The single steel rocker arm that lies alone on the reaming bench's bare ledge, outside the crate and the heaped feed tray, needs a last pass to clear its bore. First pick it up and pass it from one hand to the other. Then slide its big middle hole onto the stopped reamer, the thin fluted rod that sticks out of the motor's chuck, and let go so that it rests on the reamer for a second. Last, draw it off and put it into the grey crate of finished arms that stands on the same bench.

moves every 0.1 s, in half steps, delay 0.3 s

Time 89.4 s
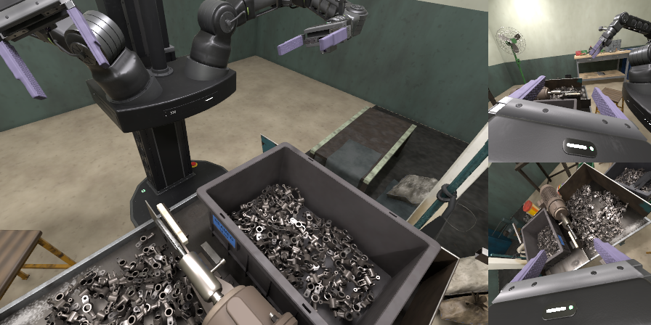C543 R426552354549573453414533462110e331535434 L533552406431507428434535567110e542539530

hold
R500494500 L500494500
R500480500e500482500 L500480500e500482500
R500466500e500466500 L498464499e500466500
R498458499e500460500 L498458499e500458500
R498464499e500464500 L500464500e500462500
R500476500e499472502 L500474500e502472501
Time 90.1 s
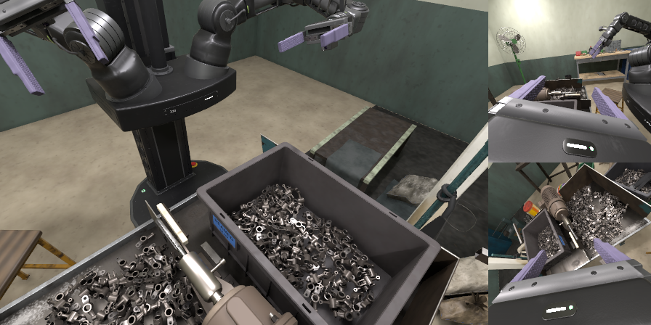C543 R426549354549573453414533461110e331533434 L533548406431507428434535567110e542537530

R500490500
hold
hold
hold
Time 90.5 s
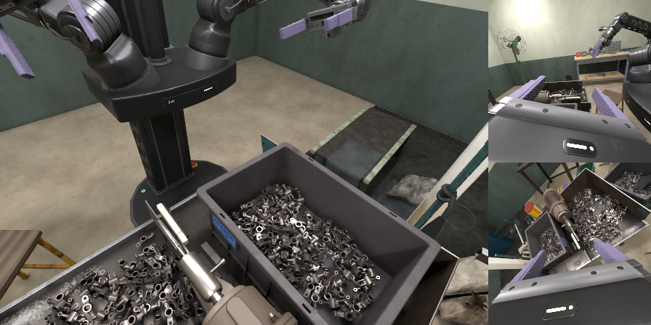C543 R426543354549573453414533462110e331525434 L533542406431507428434535567110e542529530

hold
R508500500 L498500499502496499500
R520502502502500499500 L497502497507492498500
R535504500505502497500 L495504495511488497500
R549506497507502496495 L494504490516482496500
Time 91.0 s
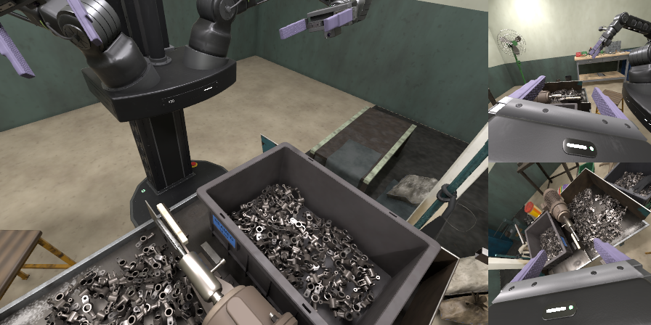C543 R426543354549573453414533462110e331525434 L533542406431507428434535567110e542528530

R561508497507502496500 L493508488520478495500
R568510494505500495486 L493514488524474496500
R569514492504500495500 L493518490524472496500
R567518490504500493483 L494522490524472496496
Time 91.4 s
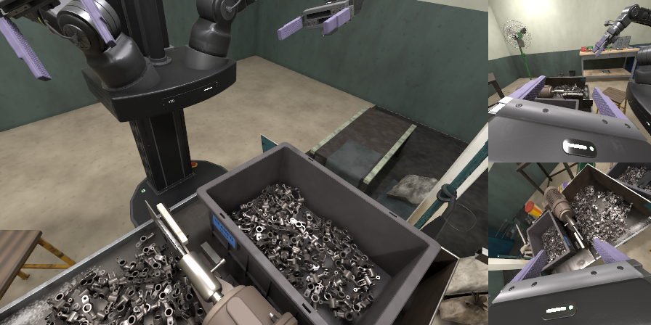C543 R435544354550574456414537464110e334515428 L532543404440516422428530562110e536519533

R563522489504498495500 L494526490526474497500
R560524488501496496491 L496530491526474497493
R556526485497496495500 L498534493524474496500
R552528486497496495490 L497538495523474498497
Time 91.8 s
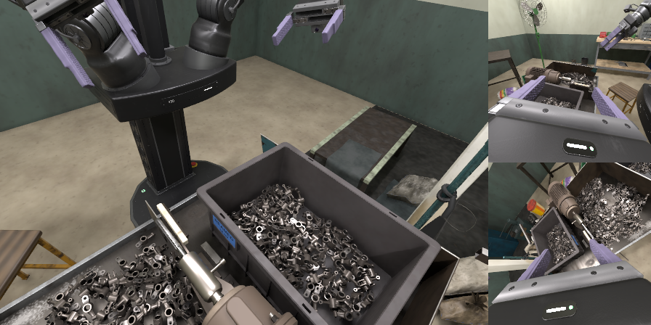C543 R450548352553574459415541466087e342501420 L531547402457533416417521551110e525505534

R548530485497494497500 L499542496525472499500
R544532483495492496490 L499546496525472499497
R540536482495492496500 L499550498525474499500
R538538484495492496491 L499554498523472500497
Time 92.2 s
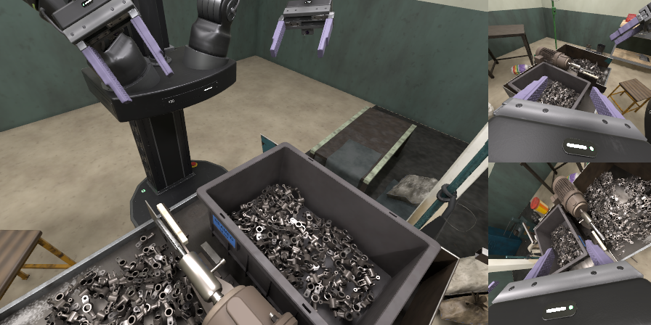C543 R462554348555573460417542463069e352491413 L530555400475550417408514536101e516492529

R535538485493490496500 L500560500522472502500
R531540486490490497491 L501566502524472503496
R525540486490488497500 L501570502524472503500
R520540489492486498491 L499572504522472502496
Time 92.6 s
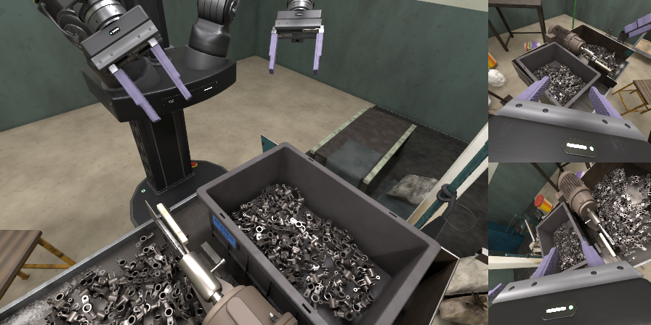C543 R472562345559571461421543457051e363483408 L530567399492564424402509518095e508482519

R513536491492488500500e570470497 L498566506518474501500
R510532494494490500500e569470499 L498558506514478502500
R509530498494490498500e551482488 L500554506512480501496
R507522498494492498500e532492482 L500550508510482501500
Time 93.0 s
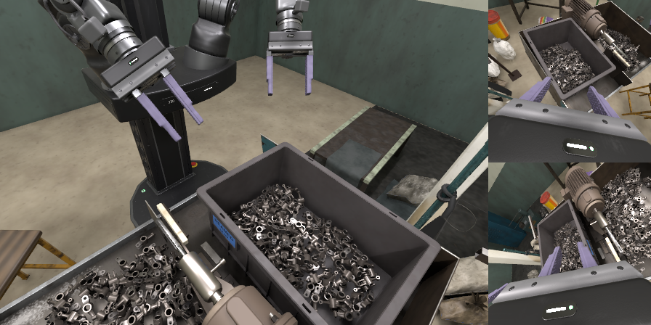C543 R477571342564568463426540447034e377476405 L530583400505577436400506498087e504475502

R501516498496494499500 L498542508508486502500e521504469
R500514500496494499497 L498536508506488502500e529510479
R502514501496494499497 L498534508506488502500e526510480
R502516501496494499500 L495536509506488502500
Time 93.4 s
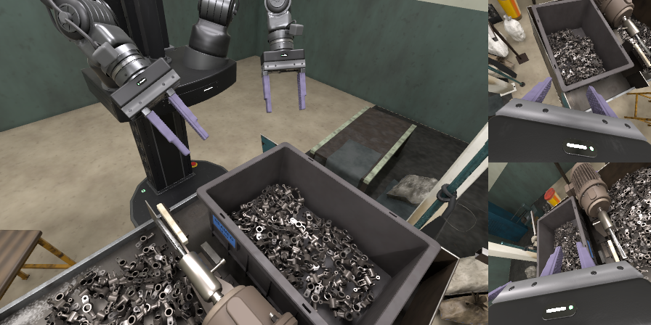C543 R479577341566566464430538440034e386474403 L530594401513582445401505484083e505474490

R498524501494490500500 L495554511508482502500
R496536505494484500500 L491580516511474505500
R496542507492480500500 L488596521509468505500
R491544510492478500500 L485600525507466504500
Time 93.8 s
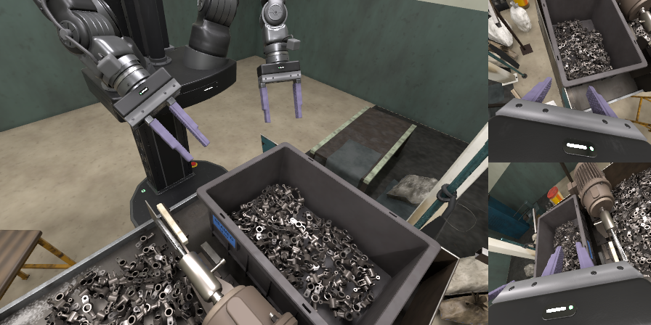C543 R480581341568564466433537436031e389475398 L530603403517585450403505475083e512477484

R485542517492478500500 L479598529503466503500
R481540522492476500500 L474596534501466502500
R475540528494476500500 L468590539498466501500
R472538532496474499500 L466582540494466498500
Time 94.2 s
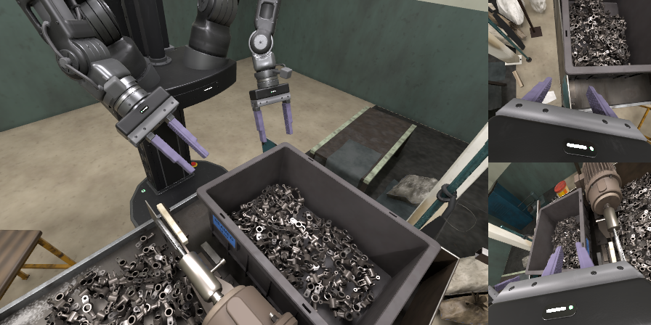C543 R478591342573563473444533424031e394477390 L527624408525589461412504452083e525489466

R470532533496476499500 L464568538494470498500e531600436
R470528531496478501500 L468554532492476498500e518588445
R478520527498482501500 L478536525495482496500
R485514517498488499500 L485520517496490499500
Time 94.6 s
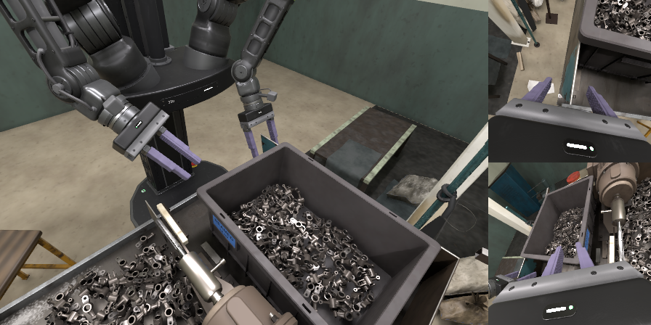C543 R473599348577561484459529413031e396481383 L520644416533588467427502432083e535511450

R491508510500494500500 L491508508498496499500
hold
hold
hold
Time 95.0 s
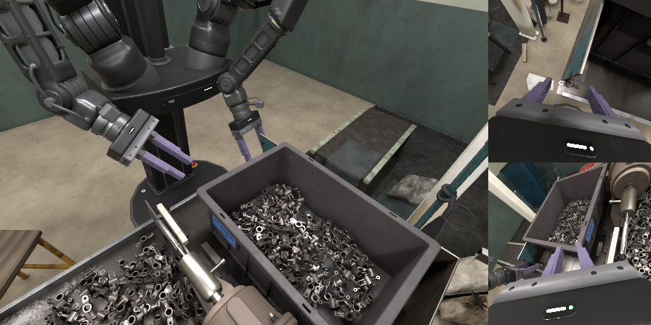C543 R468604353579561492469527409031e396482380 L516651420538587468435500424083e536521445

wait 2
R501496504 L501500504
hold
L499498502
hold
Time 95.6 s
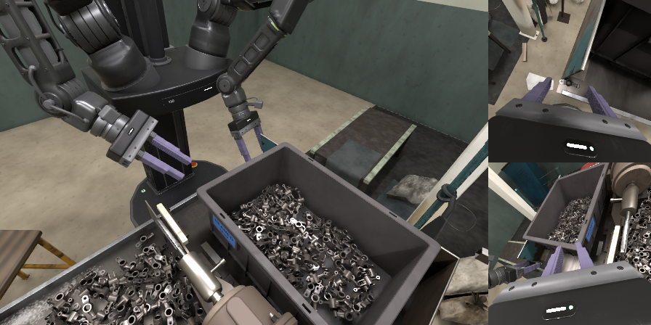C543 R468604353578561492469527409031e396482381 L516651420538587468435500424083e536521444

hold
L502506501500498500495
L502512499
L505518495
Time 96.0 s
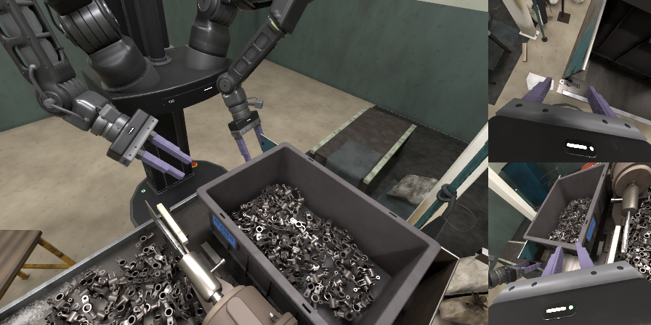C543 R468603353578561492469527409031e396482381 L516651420538587468435500424083e536521445

L509522492498498499500
L510526493
L510526494e513528504
L507520496e516528511
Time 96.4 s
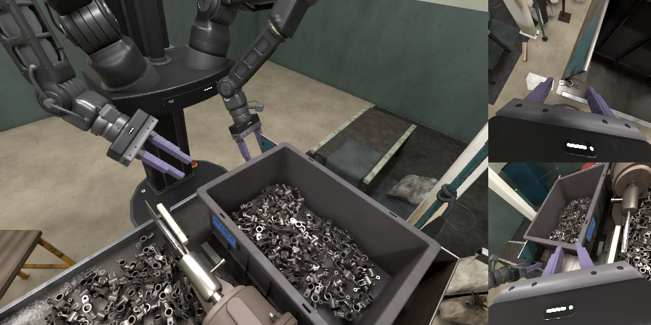C543 R468603353578561492469527409031e396482381 L517655419539587468437500423078e537525443

L505512495e513524512
L502508499e510514509
L502504499500500500500
hold
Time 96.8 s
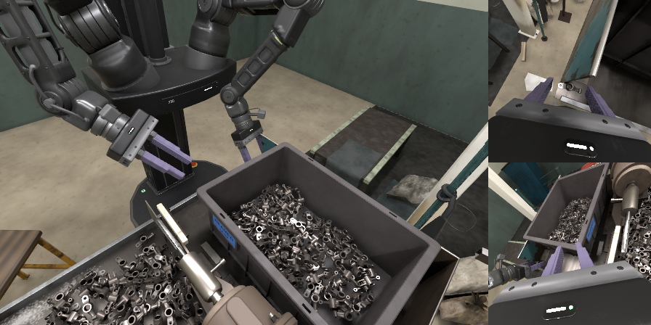C543 R468603353578561492469527409031e396482381 L519660417539586468437500422078e540531445

hold
L499500502500500500467
hold
hold
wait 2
